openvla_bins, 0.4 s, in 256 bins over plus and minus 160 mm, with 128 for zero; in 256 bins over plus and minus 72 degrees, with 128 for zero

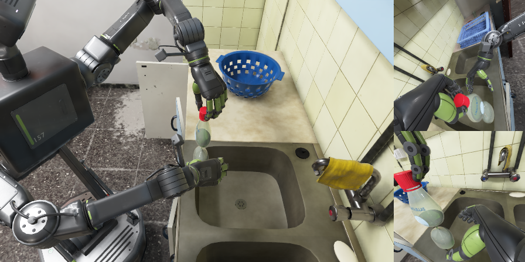R 23 100 882, -11 -2 99, 99 -6 11, 82, tips 15 -2 124, 21 95 125, 4 95 125, -12 96 122, -28 97 106. L 22 -57 824, -3 70 72, -57 -60 56, 24, tips 15 -27 124, 21 -67 126, 3 -67 126, -12 -59 122, -28 -61 109. Camera 837, 3 -70 -71

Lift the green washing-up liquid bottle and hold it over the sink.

128 128 128 128 128 128 219 128 128 128 128 128 128 128 128 128 128 128 128 128 128 128 128 130 127 128 129 129 25 128 128 128 128 128 128 128 128 128 128 128 128 128 128 128
